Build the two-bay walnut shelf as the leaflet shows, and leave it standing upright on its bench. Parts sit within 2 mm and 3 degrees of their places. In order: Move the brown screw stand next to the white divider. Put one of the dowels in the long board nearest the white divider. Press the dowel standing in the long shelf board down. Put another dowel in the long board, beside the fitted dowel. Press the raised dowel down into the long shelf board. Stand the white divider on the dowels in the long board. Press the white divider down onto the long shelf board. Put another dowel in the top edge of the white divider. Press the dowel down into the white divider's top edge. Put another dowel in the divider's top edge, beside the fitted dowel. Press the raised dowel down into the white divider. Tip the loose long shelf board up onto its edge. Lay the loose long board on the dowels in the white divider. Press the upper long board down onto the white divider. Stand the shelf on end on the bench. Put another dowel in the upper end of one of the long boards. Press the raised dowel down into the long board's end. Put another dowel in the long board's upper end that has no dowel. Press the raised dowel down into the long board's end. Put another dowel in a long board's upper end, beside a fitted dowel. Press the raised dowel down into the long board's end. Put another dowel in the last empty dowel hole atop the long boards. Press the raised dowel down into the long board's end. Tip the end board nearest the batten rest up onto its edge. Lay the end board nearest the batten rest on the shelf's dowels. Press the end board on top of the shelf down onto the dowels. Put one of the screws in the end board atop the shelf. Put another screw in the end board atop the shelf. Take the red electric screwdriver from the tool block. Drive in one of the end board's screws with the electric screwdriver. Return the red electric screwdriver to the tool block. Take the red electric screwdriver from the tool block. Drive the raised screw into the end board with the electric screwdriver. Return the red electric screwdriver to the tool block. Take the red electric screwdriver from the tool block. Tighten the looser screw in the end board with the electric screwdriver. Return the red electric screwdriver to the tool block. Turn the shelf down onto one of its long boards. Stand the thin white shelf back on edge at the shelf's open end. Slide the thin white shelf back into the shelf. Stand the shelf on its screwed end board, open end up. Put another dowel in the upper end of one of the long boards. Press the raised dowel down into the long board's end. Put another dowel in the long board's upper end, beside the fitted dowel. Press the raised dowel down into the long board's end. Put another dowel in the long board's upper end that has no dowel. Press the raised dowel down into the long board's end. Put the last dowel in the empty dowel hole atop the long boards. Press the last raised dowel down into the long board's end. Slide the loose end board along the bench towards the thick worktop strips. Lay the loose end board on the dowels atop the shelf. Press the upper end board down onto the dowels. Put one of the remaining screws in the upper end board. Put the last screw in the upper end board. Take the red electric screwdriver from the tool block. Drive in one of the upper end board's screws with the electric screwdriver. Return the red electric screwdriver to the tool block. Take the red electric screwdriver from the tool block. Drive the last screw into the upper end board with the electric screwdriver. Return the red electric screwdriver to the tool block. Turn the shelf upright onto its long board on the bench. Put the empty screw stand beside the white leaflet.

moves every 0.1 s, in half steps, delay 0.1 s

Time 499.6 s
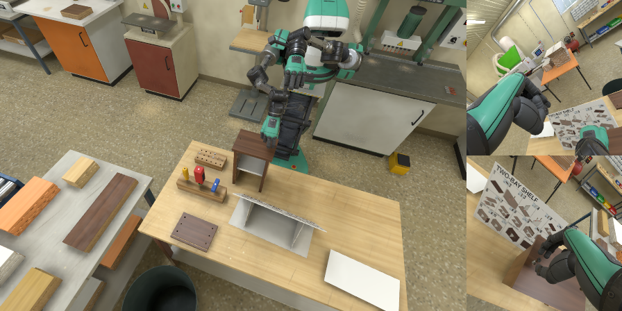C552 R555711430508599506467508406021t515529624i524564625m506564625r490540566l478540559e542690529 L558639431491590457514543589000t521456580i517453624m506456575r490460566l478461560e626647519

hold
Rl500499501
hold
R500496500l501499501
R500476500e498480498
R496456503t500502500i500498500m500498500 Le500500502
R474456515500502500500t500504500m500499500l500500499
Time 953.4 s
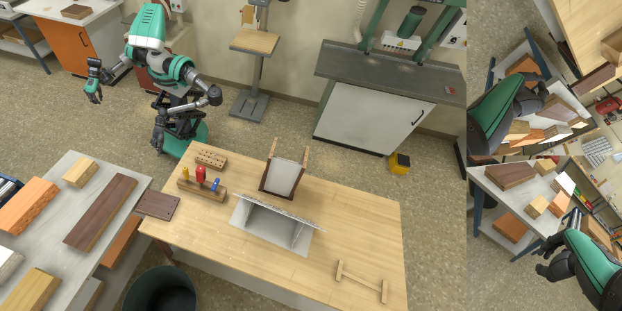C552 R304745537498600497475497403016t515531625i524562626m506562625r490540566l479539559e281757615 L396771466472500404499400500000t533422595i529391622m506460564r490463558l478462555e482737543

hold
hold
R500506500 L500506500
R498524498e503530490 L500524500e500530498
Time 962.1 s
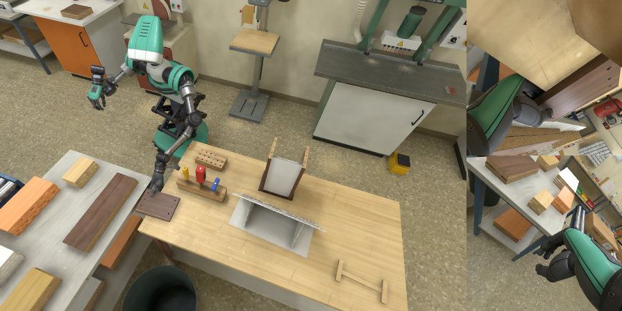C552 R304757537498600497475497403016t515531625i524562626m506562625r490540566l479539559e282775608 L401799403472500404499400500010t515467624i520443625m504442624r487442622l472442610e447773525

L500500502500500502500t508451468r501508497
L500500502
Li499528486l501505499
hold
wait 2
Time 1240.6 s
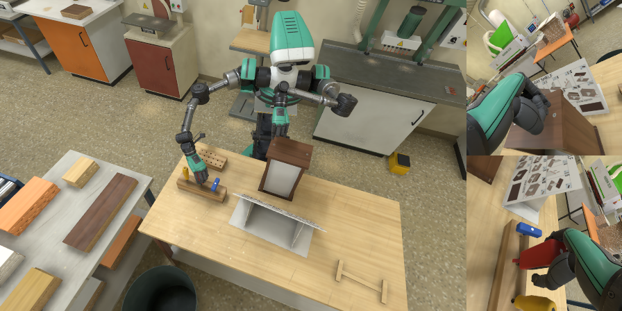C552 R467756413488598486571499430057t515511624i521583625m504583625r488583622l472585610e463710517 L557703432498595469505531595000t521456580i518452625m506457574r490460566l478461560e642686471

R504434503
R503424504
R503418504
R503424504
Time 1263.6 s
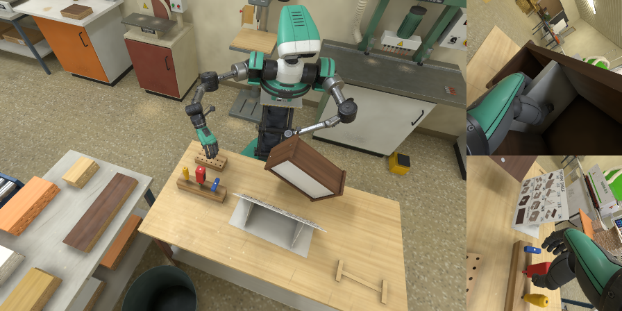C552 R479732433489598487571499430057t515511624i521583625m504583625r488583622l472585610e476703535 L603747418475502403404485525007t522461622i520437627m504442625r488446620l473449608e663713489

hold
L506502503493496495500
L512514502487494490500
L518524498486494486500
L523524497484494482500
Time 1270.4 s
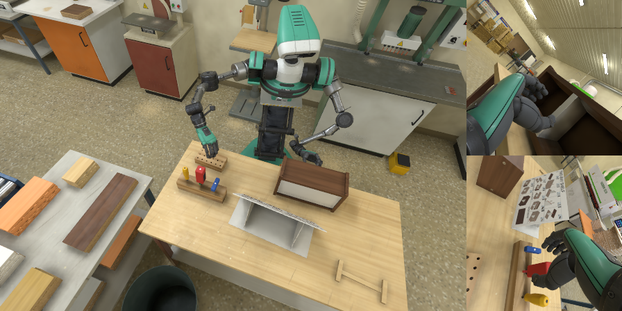C552 R479731433489598486571499430057t515511624i521583625m504583625r488583622l472585610e476703535 L625775443478485404406530517044t515483624i521424625m504424625r488424621l473421609e676744506

hold
L507502511503506506500
L513508524506514513500
L518510535509520521500
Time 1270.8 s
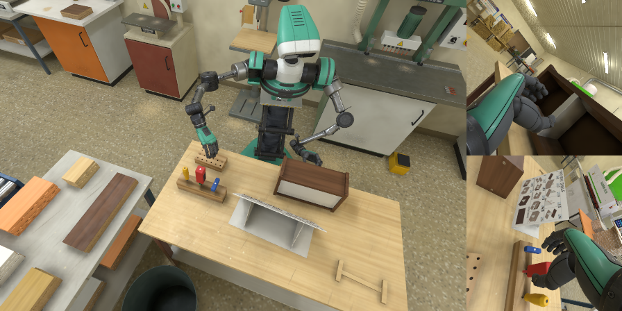C552 R479731433489598486571499430057t515511624i521583625m504583625r488583622l472585610e476703535 L626776445474487404406526522044t515483624i521424625m504424625r488424621l473421609e680744507

L519508541511522526500
L520502545510522528500
L518498547508522527500
L516492548508522527500
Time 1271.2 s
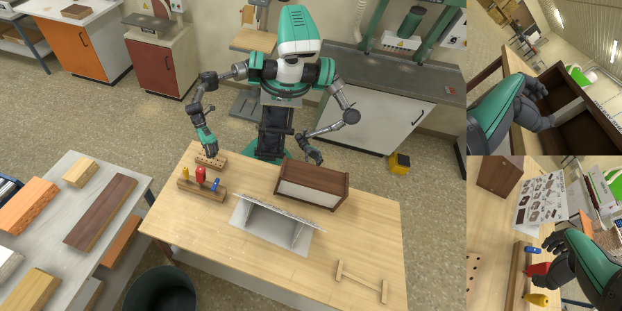C552 R479731433489598486571499430057t515511624i521583625m504583625r488583622l472585610e476703535 L629777455461488409408505538044t515483624i521424625m504424625r488423621l473421609e691740513

L514488550510522530500
L512480550510522530500
L510476548508520529500
L507476541505516525500
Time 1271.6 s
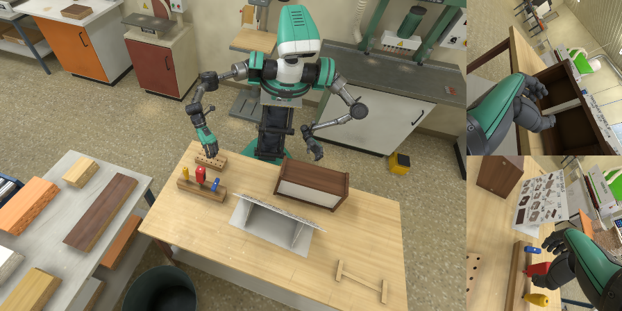C552 R479731433489598486571499430057t515511624i521583625m504583625r488583622l472585610e476703535 L631773466450485414416482552044t515483624i521424625m504424625r488423621l473421609e701735520

L504482531504512519500
L502490516
hold
L500498500500500500500
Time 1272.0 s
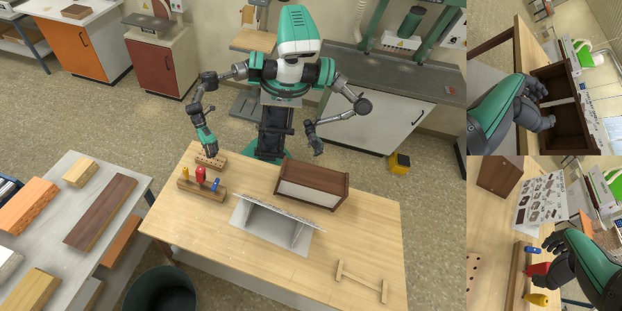C552 R479731433489598486571499430057t515511624i521583625m504583625r488583622l472585610e476703535 L632771470447482417421474556044t515483624i521424625m504424625r488423621l473421609e705732523

hold
B500500499
B499496489
B497491472
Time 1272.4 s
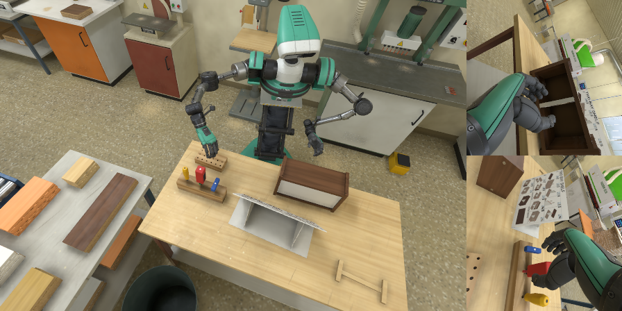C552 R478731435488598487570499429057t515511624i521583625m504583625r488583622l472585610e475703536 L630771469446482417422474556044t515483624i521424625m504424625r488423621l473421609e704732522

B494485455
B493482446
B493482446
B495486456
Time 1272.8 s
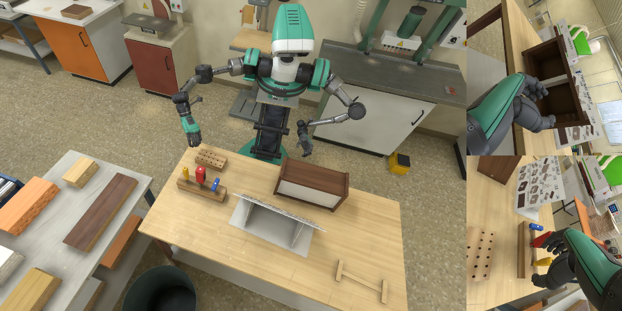C552 R451731457487598488559498419057t515511624i521583625m504583625r488583622l472585610e464703558 L607771469435482426430475567044t515483624i521424625m504424625r488423621l473421609e688732510

L504502499 B497492474
hold
hold
hold
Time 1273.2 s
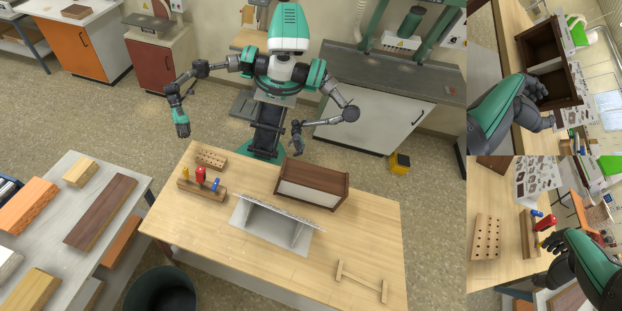C552 R445731464486598489555498417057t515511624i521583625m504583625r488583622l472585610e461703564 L601771469432482429434474570044t515483624i521424625m504424625r488423621l473421609e683732507

hold
hold
R504508503501506494500
R514518502502514488500
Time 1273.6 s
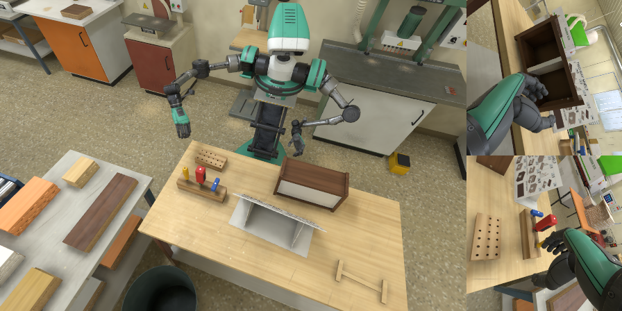C552 R444732465487599489554498416057t515511624i521583625m504583625r488583622l472585610e461703565 L600771470432482429434474570044t515483624i521424625m504424625r488423621l473421609e683732507

R520526501502522482500
R520530503503526478500
R520534505501526476500
R519536507501528474500
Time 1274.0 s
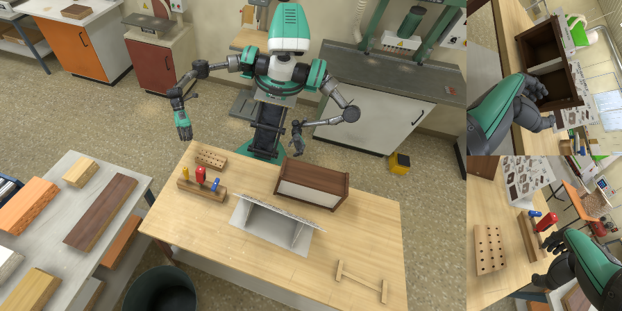C552 R449738465501600492538492408057t515511624i521583625m504583625r488583622l472585610e460706569 L601771470432482429434474570044t515483624i521424625m504424625r488423621l473421609e683732507

R522536505503528474500
R522534505503526476500
R522534505501526476500
R522536505501528476500
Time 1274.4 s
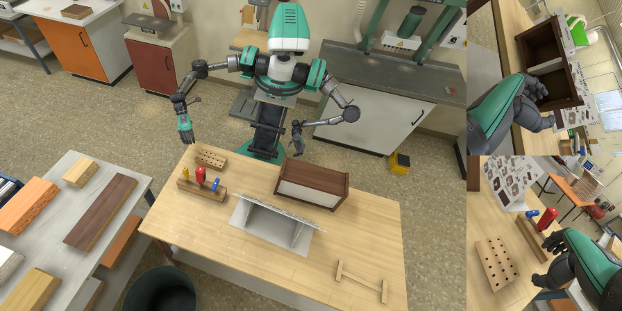C552 R454746466517598492517489402057t515511624i521583625m504583625r488583622l472585610e458709574 L601771470432482429434474570044t515483624i521424625m504424625r488423621l473421609e683732507

R522536505503528476500
R522536505503528476500
R522536505503526476500
R521536507503526476500
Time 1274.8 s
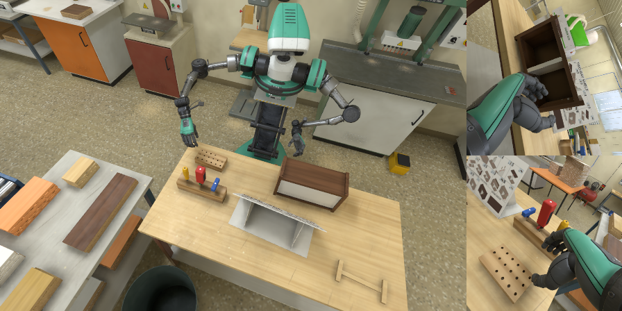C552 R460754467532594489495490401057t515511624i521583625m504583625r488583622l472585610e458712579 L601771470432482429434474570044t515483624i521424625m504424625r488423621l473421609e683732507

R523536507503526476500
R523536507501528476500
R524536505501528476500
R522536505503526476500
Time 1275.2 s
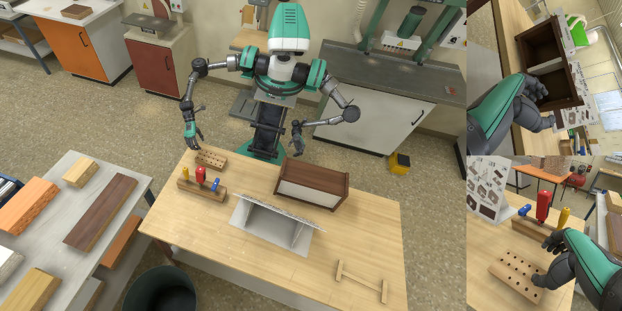C552 R465761468546587482473494404057t515511624i521583625m504583625r488583622l472585610e457713583 L601771470432482429434474570044t515483624i521424625m504424625r488423621l473421609e683732507

R518530504503522480500
R512522504502516486500
R508510503501508492500
hold
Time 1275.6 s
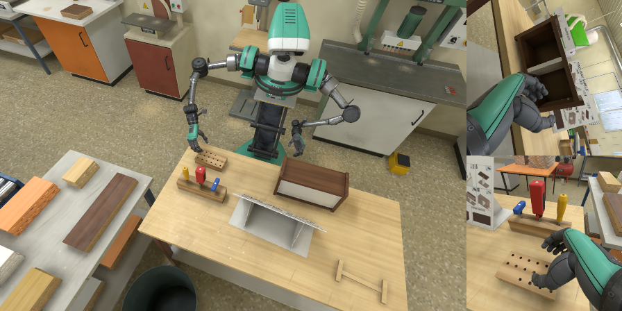C552 R468766468553582477462499408057t515511624i521583625m504583625r488583622l472585610e457714585 L601771470432482429434474570044t515483624i521424625m504424625r488423621l473421609e683732507

R500500500
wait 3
Rt500498500i500503500
Rt499487501i500515498m500508500r500504499l500501499
Rt499471496i500532492m500525496r500516498l499509497
Rt500461487i500539485m500536490r500530493l498523490
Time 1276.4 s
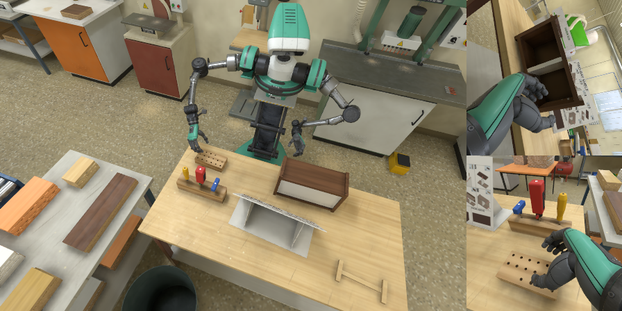C552 R468766468553582478462499408072t515503625i521592624m504588625r488586621l472586609e457714585 L601771470432482429434474570044t515483624i521424625m504424625r488423621l473421609e683732507

Rt498467483i500530485m500533487r500538486l498532482
Rt500480486i500517489l499525482
Rt501492492m500513492l500514487
Rm500507495r500508494
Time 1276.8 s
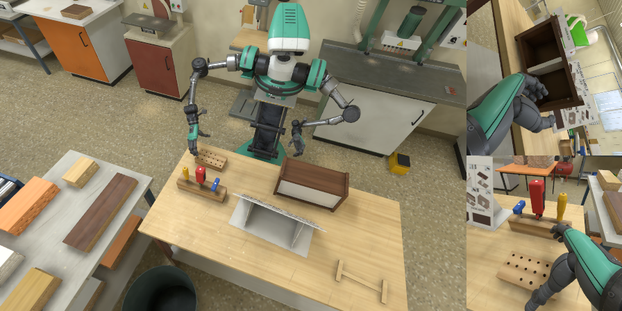C552 R468766468553582477462499408096t514465608i521629608m504625612r488625609l470617592e457714585 L601771470432482429434474570044t515483624i521424625m504424625r488423621l473421609e683732507

hold
R500510500t500506505i500493505m500492506r500495505l501495505e500496500
R500530500t500512509i500488510m500488510r500489509e501500496
R500546500t499512509i500488509m500488509r500489509
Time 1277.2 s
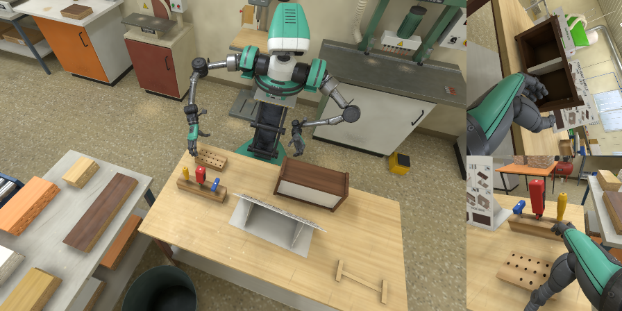C552 R468767468553582478462499408096t516467609i521626610m504626612r488627608l472616593e457714584 L601771470432482429434474570044t515483624i521424625m504424625r488423621l473421609e683732507

R500556502t500504504i500499500m500500499r500496503l500501499
R500556500t500504502i500499500m500500499r500497502l499500500
R502554500t500497498i500498502m500498502l499500500
R502548500500502498500t500499499i500497502l500499500
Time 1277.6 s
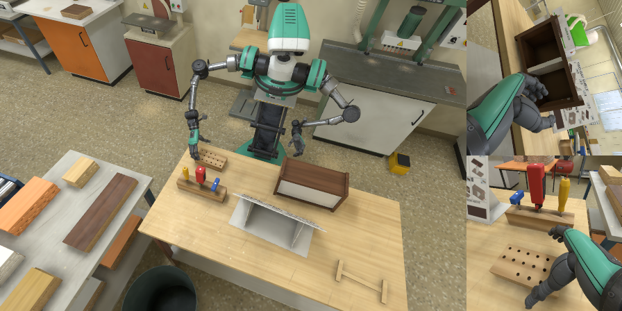C552 R468779468553582478462499408096t515476616i521620615m504621616r488618614l472614595e458718582 L601771470432482429434474570044t515483624i521424625m504424625r488423621l473421609e683732507

R500540500t500501501i500497503l500501499
R500534500500500500500t500503502i500499501m500499500
R500532500t500507503i500495503m500497501
R500532502t499500500i500499500m499500500
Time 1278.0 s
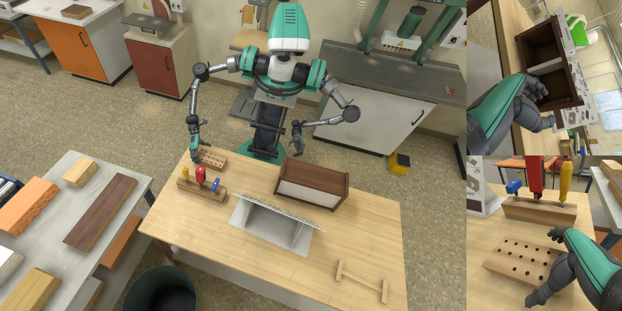C552 R468788468553581478462500408096t515477617i521617618m504617619r488617615l472612597e459721581 L601771470432482429434474570044t515483624i521424625m504424625r488423621l473421609e683732507

R500530502t500499500m500501500
R500524500
hold
R500502500
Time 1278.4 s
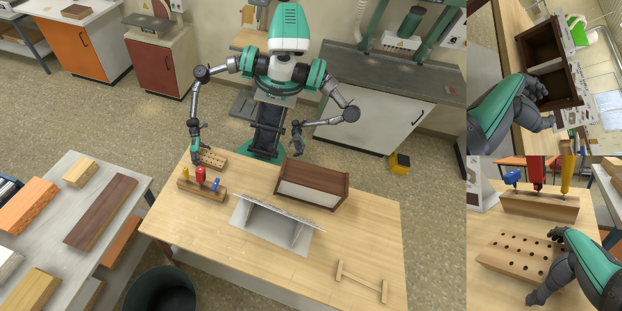C552 R468793468553582478462500408096t515477617i521616618m504617619r488617615l472613596e460724579 L601771470432482429434474570044t515483624i521424625m504424625r488423621l473421609e683732507

hold
hold
Rt500506503i500496503m500494503r500495503l500489508
Rt500512506i500490506m500489506r500490506l500485510
Ri500489507m500488506r500489506l500486508
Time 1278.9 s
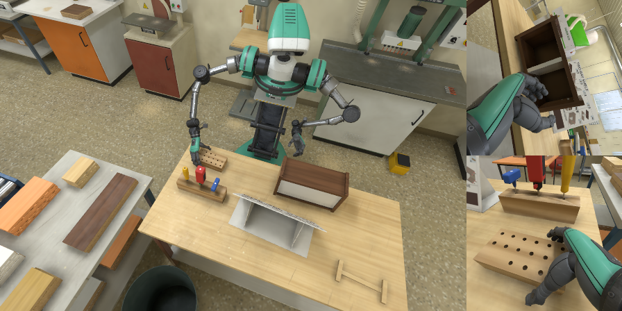C552 R468793468553582477461500408096t515482620i521612621m504612622r488613618l472603603e460724580 L601771470432482429434474570044t515483624i521424625m504424625r488423621l473421609e683732507

Rt500510504i500488505m500489503r500489504l500501499
Rt500501500i500488502m500489501r500489501
Ri500492501m500488500r500488500l500506497
Ri500501500m500494500r500494500l500504497
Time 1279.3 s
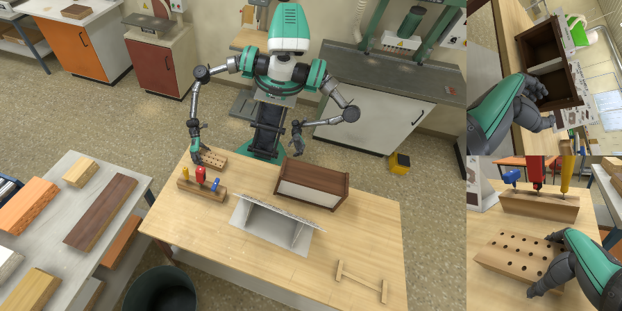C552 R468793468553582478462500408096t515487622i521598626m504597625r488598621l472605602e460724579 L601771470432482429434474570044t515483624i521424625m504424625r488423621l473421609e683732507

Rt500521504i500494502r500499500l500501499
Rt501545503i499480503m500492500l500499501
Rt503562497i499466503m500486500
Ri499466503
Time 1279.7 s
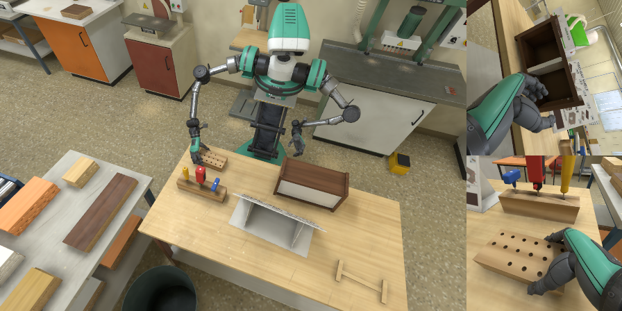C552 R468793468553582477461500408090t515493624i521602625m504595625r488596621l472606602e460724580 L601771470432482429434474570044t515483624i521424625m504424625r488423621l473421609e683732507

Rt503562494i499460499m500480498r500496500l500497502
Rr500494500
Rm500479497r500491501l500497501
Ri499468498m500478497r500490501l501497502
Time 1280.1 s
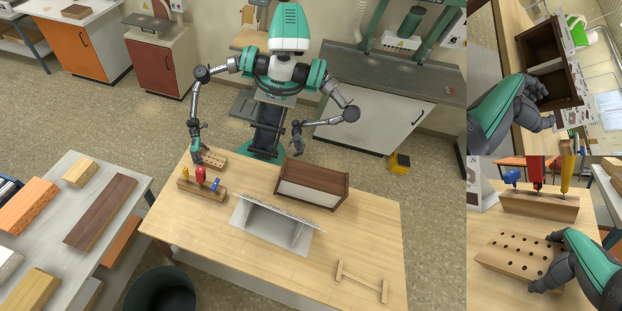C552 R468793468553582477461500408085t515495624i522596626m504595626r488596621l471603603e460724580 L601771470432482429434474570044t515483624i521424625m504424625r488423621l473421609e683732507

R500494498i499468499l501500500
R500480498l500503498
R500462498l501500500
R500446500i499468499l501496502
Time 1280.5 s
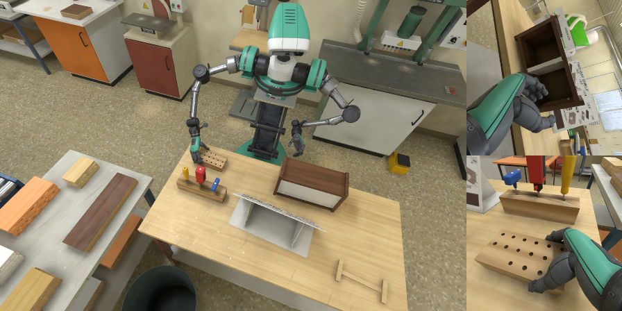C552 R468790468553582478462500408085t515496624i521596626m503595626r487596622l472604602e459722580 L601771469432483429434474570044t515483624i521424625m504424625r488423621l473421609e683732507

R500434500
R500426502e492468513
R500428500t502559493m502477497l500501499
R500436500
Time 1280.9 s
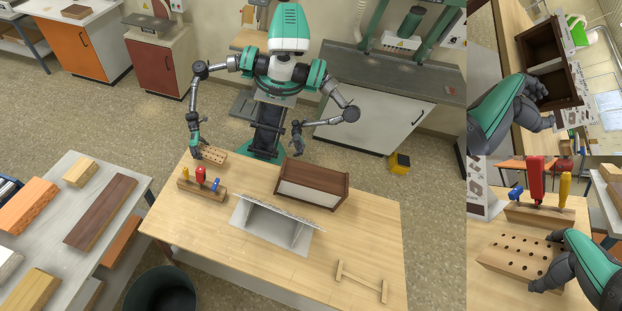C552 R468776468553582477461500408085t515496624i521596626m503596626r487596622l472602603e458716583 L601771470432482429434474570044t515483624i521424625m504424625r488423621l473421609e683732507

R500454502
R500474500t502559494l500502499
hold
hold
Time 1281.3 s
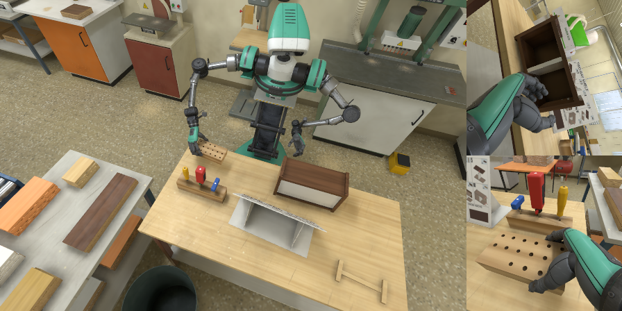C552 R468771468553582478461500408085t514496624i521596626m504596626r487596622l472604602e457715584 L601771470432482429434474570044t515483624i521424625m504424625r488423621l473421609e683732507

hold
R499472508
R498446518498498498500
R495420526498496498500
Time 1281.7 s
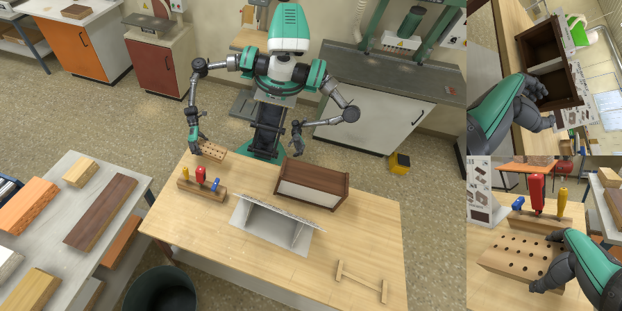C552 R468766469553582478462500408085t514496624i521596626m504596626r487596621l472605602e457713587 L601771469432483429434474570044t515483624i521424625m504424625r488423621l473421609e683732507

R496412530
R496404530500496498500
R496406530
R494406527500496498500t504558494m501477497
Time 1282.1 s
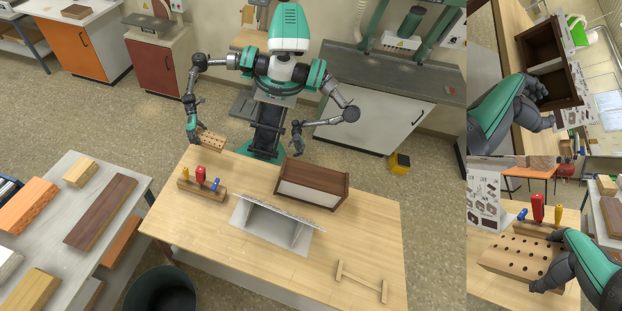C552 R467747476554582479464500407085t513496624i521596626m504596626r487596621l472605602e457708593 L601771470432482429434474570044t515483624i521424625m504424625r488423621l473421609e683732507

R494406529500496498500
R496404530498494498500
R494404529
R494406529500496500500
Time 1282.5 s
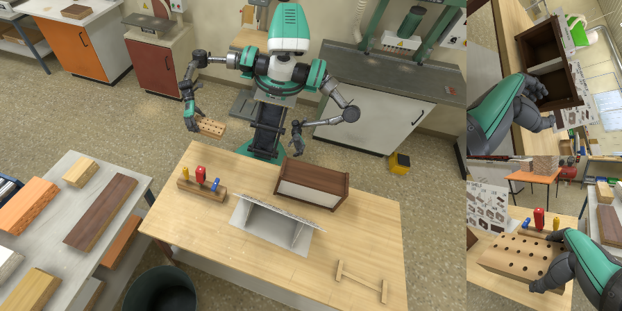C552 R466728482555581480467500406085t514496624i521596626m503596626r487596621l472605602e457705597 L601771470432482429434474570044t515483624i521424625m504424625r488423621l473421609e683732507

R494406529500496500500
R494406529500496498500
R494408527500496498500
R497422524500496498500
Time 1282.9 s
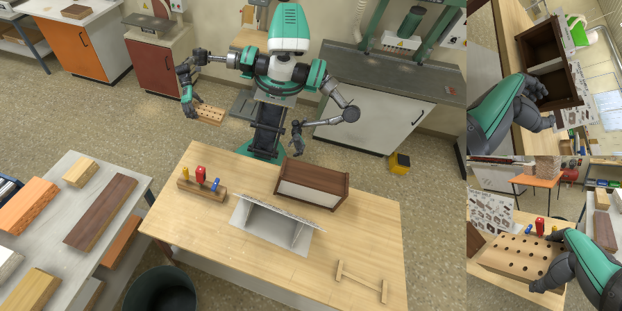C552 R464709488555582482469500405085t514496624i521596626m503596626r487596621l472605602e457703597 L601771470432482429434474570044t515483624i521424625m504424625r488423621l473421609e683732507

R498440518t505557494i498467499r501489501
R499466510e498492498
Re498494500
hold
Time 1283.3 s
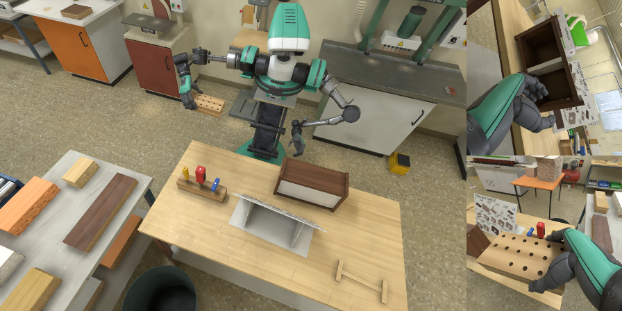C552 R464701490555582483470500405085t515496624i520596626m503596626r487596622l472605602e457701597 L601771470432482429434474570044t515483624i521424625m504424625r488423621l473421609e683732507

hold
hold
B502500506
B506500516
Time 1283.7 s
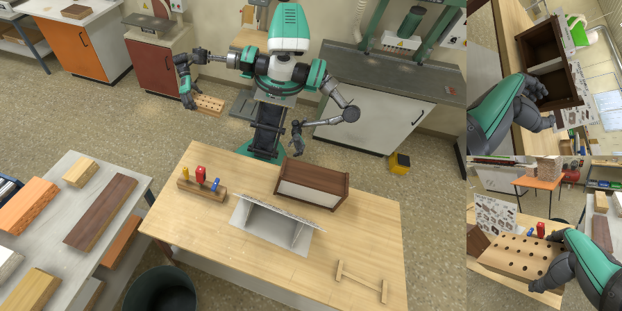C552 R464701490555582483471500404085t515496624i520596626m503596626r487596622l472605602e457701595 L601771470432482429433474570044t515483624i521424625m504424625r488423621l473421609e683732507

B510500528
B513500539
B517500550
B520501559
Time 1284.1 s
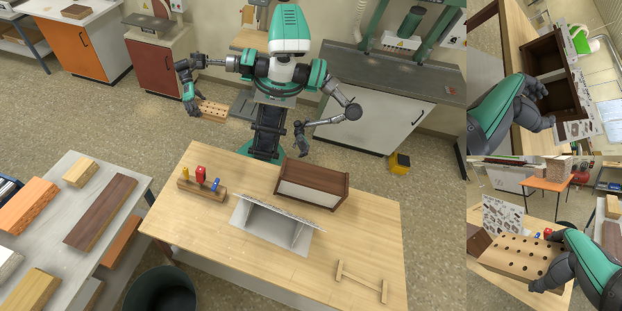C552 R474701472557582489481500402085t515496624i520596626m503596626r487596622l472605602e455701576 L612771467440482422426474562044t515483624i521424625m504424625r488423621l473421609e689732513

Rt503557494 B522501567
B524501573
B526501577
B527501579
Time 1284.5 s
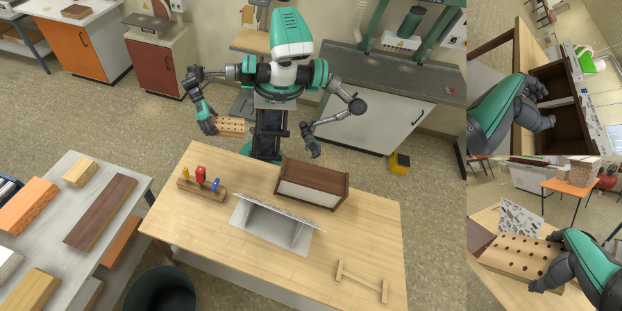C552 R497701441558582502502500400085t515496624i520596626m503596626r487596622l472605602e456701539 L633771465458482411415474545044t515483624i521424625m504424625r488423621l473421609e699732527

Rt502556495m502477497 B527501580
B526501578
B525501574
B523501569
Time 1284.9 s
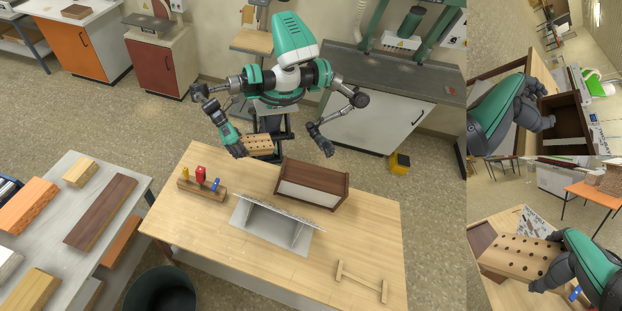C552 R529702413556582515525500403085t514496624i520596626m503596626r487596622l472605602e467701500 L656771468479483404407474525044t515483624i521424625m504424625r488423621l473421609e706732543

R499494504498500498500 B521500562
B518500553
B515500544
B511500533
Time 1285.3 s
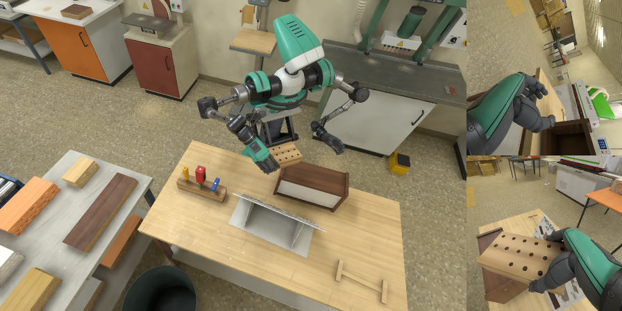C552 R555702398553581523541500409085t514496624i520596626m503596626r487596622l472605602e479701474 L671771473495483402404474509044t515483624i521424625m504424625r488423621l473421609e709732555

B507500521
hold
hold
hold
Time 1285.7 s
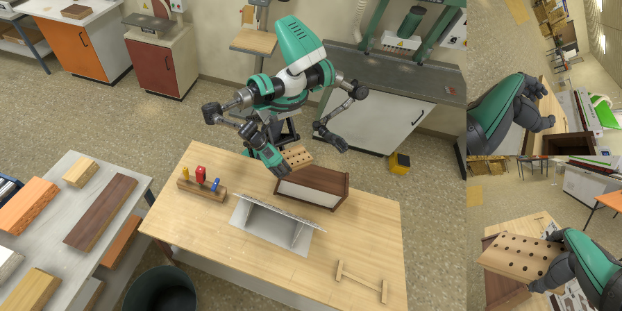C552 R561701396552581525544500410085t514496624i520596626m503596626r487596622l472605602e483701469 L675771475499483402404474506044t515483624i521424625m504424625r488423621l473421609e709732558

hold
hold
hold
hold
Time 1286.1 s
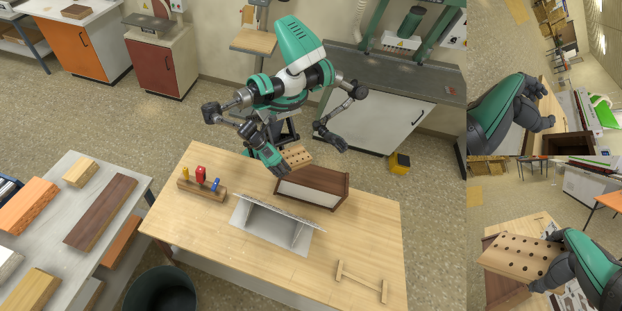C552 R561701396552581525544500410085t514496624i520596626m503596626r487596622l472605602e483701469 L675771475499483402404474506044t515483624i521424625m504424625r488423621l473421609e709732558

hold
R500498502 L500500502
R500508500e503516494 L500510500e498520516
R500526498e505538491 L500528500e494546531
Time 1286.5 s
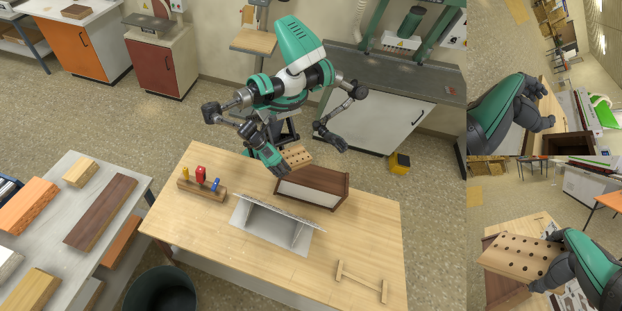C552 R561702396552581525544499410085t514496624i520596626m503596626r487596622l472605602e483702469 L674772475499482402403474506044t515483624i521424625m504424625r488423621l473421609e709734559

R500544498502500500500e503552490 L502546502502500500500e493564535
R502550498e501556492 L500552502e494570531
R500552500e501558494 L500554500e492570527
R500542500e501552494 L500544500e495560522
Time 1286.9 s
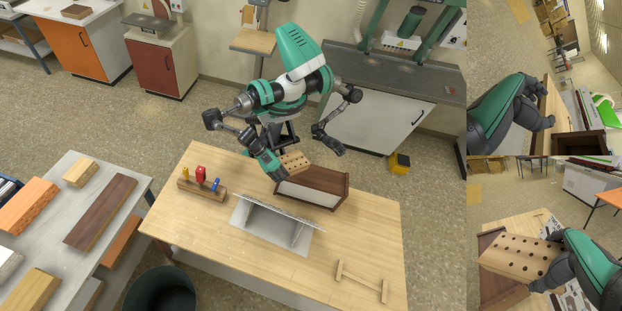C552 R561714396552582526544500410085t514496624i520596626m503596626r487596622l472605602e483714467 L674783475499484401404474506044t515483624i521424625m504424625r488423621l473421609e707748566

R498534502e501546494 L502538502e496554518
R497530504e501546494 L500536502e496554518
R499528504e501548492 L500532502e495552520
R499512504e506544489 L502516502498500500500e497544522
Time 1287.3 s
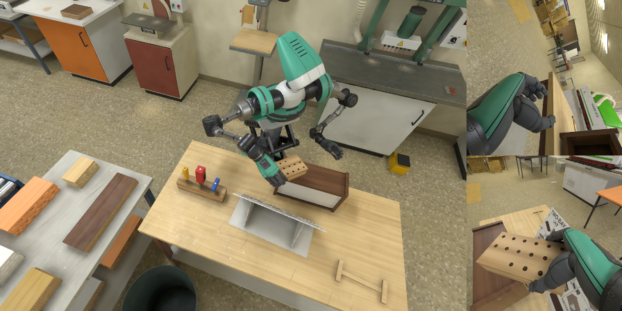C552 R561722396552582525544500410085t514496624i520596626m503596626r487596622l472605602e483724467 L674791475499484401404474505044t515483624i521424625m504424625r488423621l473421609e706760570

R497498506e503526492 Le495524520
L500496502
R499492504
R500498502500500498500
